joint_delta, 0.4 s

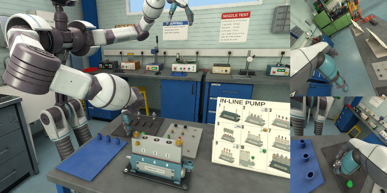R joints 90 38 -114 109 111 -47 -74, 439 -28 47, 0 0 -100, -61 79 0, 30, tips 22 32 153, 33 82 155, 9 83 154. L joints 106 61 -58 106 71 -105 52, 638 371 631, -1 0 -100, -96 -27 1, 119, tips 21 14 152, 30 -130 154, 6 -130 154. Torso joints 558. Base. Camera 873 -817 540, -36 88 -32, 93 37 -3

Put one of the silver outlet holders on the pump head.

R498499500498498501499486t500507500i500492500m500492500 B500500500
